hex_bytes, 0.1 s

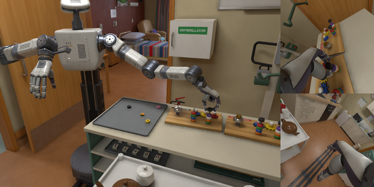R -429 342 868, 0 100 0, -4 0 -100, 96, tips 15 -12 123, 21 106 124, 4 106 125, -13 107 122, -28 104 102. L 378 522 1008, -1 100 0, -100 -1 5, 29, tips 16 -25 124, 24 -70 125, 6 -69 125, -10 -41 59, -22 -41 53. Base. Camera 640, -1 39 92, 100 2 0

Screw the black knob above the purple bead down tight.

8008008008008008000008008008008008008008008008008008008008008008008078047F48057FC76DB098008008008008008008008008008008008008007EE7EA800800800
